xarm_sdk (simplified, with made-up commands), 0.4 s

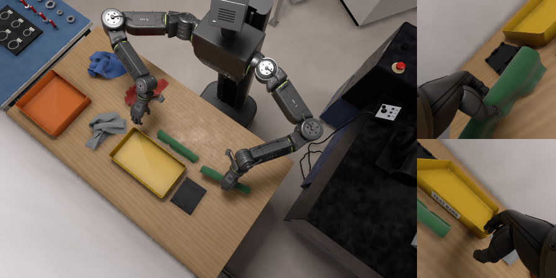R 499 -174 932, 0 0 -100, 100 -4 0, 46, tips 13 10 104, 18 69 105, 4 69 105, -10 69 102, -23 71 92. L 539 310 883, 0 0 -100, -100 10 0, 23, tips 18 -15 105, 18 -52 108, 4 -49 108, -10 -46 102, -23 -40 92. Base. Camera 707 332 2095, -24 -16 -96, -55 84 0
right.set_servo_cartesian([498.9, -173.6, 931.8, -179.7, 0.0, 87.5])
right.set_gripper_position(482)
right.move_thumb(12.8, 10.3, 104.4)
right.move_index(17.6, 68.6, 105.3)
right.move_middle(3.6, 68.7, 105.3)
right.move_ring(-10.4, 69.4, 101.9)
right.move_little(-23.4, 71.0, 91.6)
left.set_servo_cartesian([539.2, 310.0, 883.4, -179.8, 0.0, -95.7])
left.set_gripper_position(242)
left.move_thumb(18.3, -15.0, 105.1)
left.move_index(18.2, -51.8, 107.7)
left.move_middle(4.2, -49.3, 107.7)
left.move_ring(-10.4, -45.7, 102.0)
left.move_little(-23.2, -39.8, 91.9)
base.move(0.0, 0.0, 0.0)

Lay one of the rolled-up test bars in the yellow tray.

right.set_servo_cartesian([498.7, -173.7, 931.8, -179.7, 0.0, 87.5])
right.set_gripper_position(486)
right.move_thumb(12.9, 10.0, 104.4)
right.move_index(17.5, 68.8, 105.3)
right.move_middle(3.6, 68.3, 105.5)
right.move_ring(-10.4, 69.2, 101.8)
right.move_little(-23.3, 70.7, 91.5)
left.set_servo_cartesian([542.3, 303.2, 928.6, -179.9, -0.1, -95.7])
left.set_gripper_position(84)
left.move_thumb(18.2, -62.2, 83.1)
left.move_index(15.5, -19.8, 93.8)
left.move_middle(4.3, -30.4, 98.8)
left.move_ring(-9.8, -41.1, 100.1)
left.move_little(-23.3, -39.7, 91.9)
base.move(0.0, -0.1, 0.0)
